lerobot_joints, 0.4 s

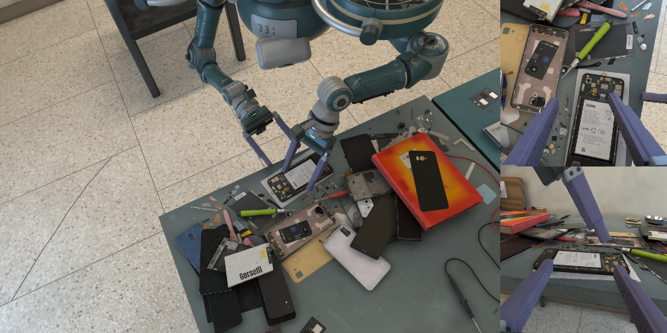R joints 20 20 -51 108 -155 21 7, 383 97 788, 58 80 -12, 81 -59 -4, 80. L joints 93 50 -89 102 -102 65 30, 455 162 820, 46 -22 -86, -41 -91 1, 66. Torso joints 378. Camera 890 311 1665, -43 -27 -86, -35 93 -12
{"right_j1.pos": 20.1, "right_j2.pos": 19.6, "right_j3.pos": -51.0, "right_j4.pos": 107.8, "right_j5.pos": -155.4, "right_j6.pos": 21.2, "right_j7.pos": 6.5, "right_grip.pos": 99, "left_j1.pos": 92.6, "left_j2.pos": 50.4, "left_j3.pos": -89.1, "left_j4.pos": 101.5, "left_j5.pos": -101.7, "left_j6.pos": 65.5, "left_j7.pos": 30.0, "left_grip.pos": 83, "t1.pos": 377.6}

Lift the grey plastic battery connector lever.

{"right_j1.pos": 20.1, "right_j2.pos": 19.5, "right_j3.pos": -51.0, "right_j4.pos": 107.8, "right_j5.pos": -155.5, "right_j6.pos": 21.4, "right_j7.pos": 6.7, "right_grip.pos": 100, "left_j1.pos": 85.7, "left_j2.pos": 59.5, "left_j3.pos": -88.5, "left_j4.pos": 109.3, "left_j5.pos": -99.2, "left_j6.pos": 54.2, "left_j7.pos": 11.2, "left_grip.pos": 82, "t1.pos": 377.6}
